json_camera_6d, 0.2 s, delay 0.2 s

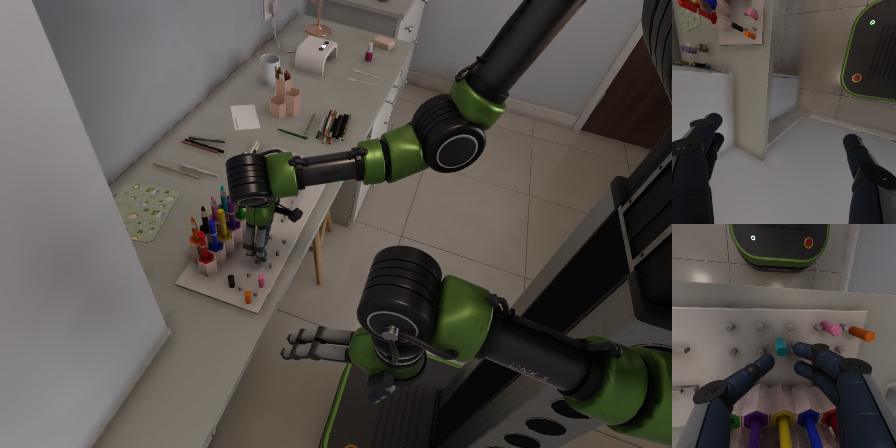R -163 46 912, -13 74 66, -18 64 -75, 20, tips 0 -19 145, 12 18 146, -12 18 146. L -1 209 592, -54 44 72, 79 57 24, 126, tips 0 75 145, 12 -74 147, -12 -74 147. Base. Camera 785, 11 -66 -75
{"right": {"position": [-0.163, 0.046, 0.912], "rotation": [0.975, 0.218, -0.054, -0.183, 0.636, -0.750], "gripper": 0.020, "thumb": [0.000, -0.019, 0.145], "index": [0.012, 0.018, 0.146], "middle": [-0.012, 0.018, 0.146]}, "left": {"position": [-0.001, 0.209, 0.592], "rotation": [0.309, -0.693, 0.651, 0.786, 0.572, 0.236], "gripper": 0.126, "thumb": [0.000, 0.075, 0.145], "index": [0.012, -0.074, 0.147], "middle": [-0.012, -0.074, 0.147]}, "base": [0.000, 0.000, 0.000]}

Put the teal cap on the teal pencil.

{"right": {"position": [-0.166, 0.058, 0.924], "rotation": [0.974, 0.219, -0.053, -0.183, 0.635, -0.751], "gripper": 0.011, "thumb": [0.000, -0.015, 0.145], "index": [0.012, 0.014, 0.146], "middle": [-0.012, 0.014, 0.146]}, "left": {"position": [-0.001, 0.208, 0.592], "rotation": [0.309, -0.693, 0.651, 0.786, 0.571, 0.236], "gripper": 0.126, "thumb": [0.000, 0.075, 0.145], "index": [0.012, -0.074, 0.147], "middle": [-0.012, -0.074, 0.147]}, "base": [0.000, 0.000, 0.000]}
